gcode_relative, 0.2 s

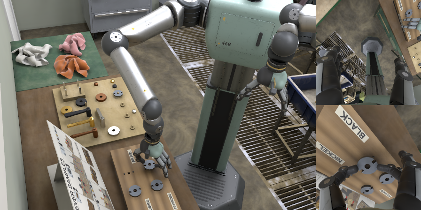R 512 -227 63, 3 1 -100, 2 100 1, 40, tips 0 -32 130, 23 78 145, 0 26 131, -23 77 145. L 394 117 428, 0 0 -100, 0 -100 0, 126, tips 0 76 145, 23 -74 147, 0 -74 147, -23 -74 147. Base. Camera 1307 -10 1160, -71 -18 -68, -31 95 6

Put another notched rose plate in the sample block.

T1 G91 G1 X0.1 Y1.7 Z-5.1 A0.0 B0.0 C0.0 S25.7
